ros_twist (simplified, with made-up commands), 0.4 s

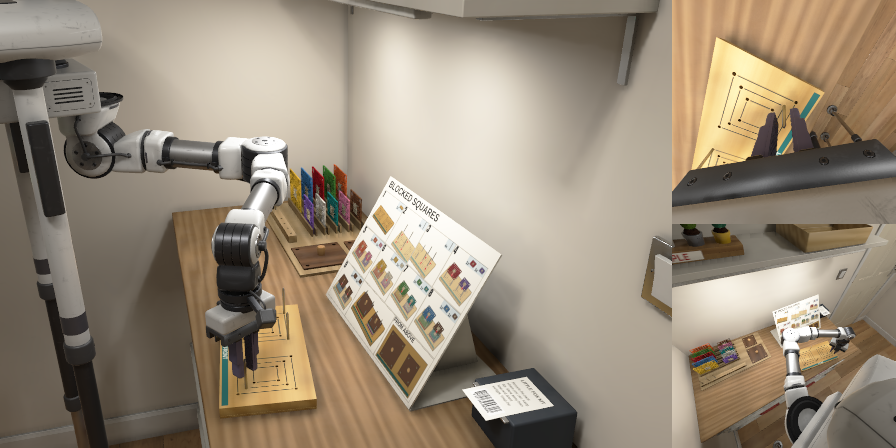R 319 -532 67, 0 0 -100, -96 -28 0, 18. Base. Camera -34 -1385 702, 49 78 -38, 85 -53 0

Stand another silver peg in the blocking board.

twist: {linear: {x: 0.003, y: 0.002, z: 0.077}, angular: {x: 0.00, y: 0.00, z: 0.00}}
gripper: {position: 0.018}
cmd_vel: {linear: {x: 0.000, y: 0.000}, angular: {z: 0.000}}
